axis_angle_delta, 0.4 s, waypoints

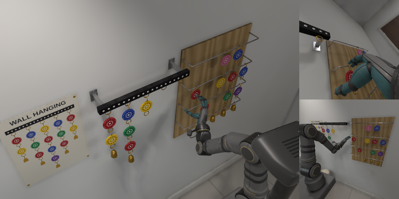R 521 -63 1187, 100 0 -1, 0 -77 64, 72, tips 12 -3 104, 18 82 105, 3 81 105. Base. Camera -203 653 2167, 60 -40 -69, -55 -84 1

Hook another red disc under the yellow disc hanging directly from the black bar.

position: 3.1 -6.9 -2.2; rotation: -0.40 -0.61 0.68 0.8; gripper: 7.2; thumb: 0.0 0.0 0.0; index: 0.0 0.0 0.0; middle: 0.0 0.0 0.0
base: 0.0 0.0 0.0
